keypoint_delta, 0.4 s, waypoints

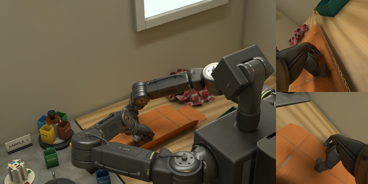R -90 1179 1475, 10 99 -14, -55 17 82, 31, tips 13 12 90, 12 73 92, 5 37 62, -8 34 56, -18 33 50. L -39 1186 1348, 0 100 1, -75 1 -67, 17, tips 14 -18 91, 14 -59 91, 5 -36 62, -8 -34 55, -18 -33 50. Base. Camera 1186, -3 57 82, 100 5 0

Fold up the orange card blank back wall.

R506472493491502510509498486t500500500i501487498m500500500r500500499l501500499 L500514499495499495502499501t501501503i498492505m500500499r500500500l500500500 B500500500
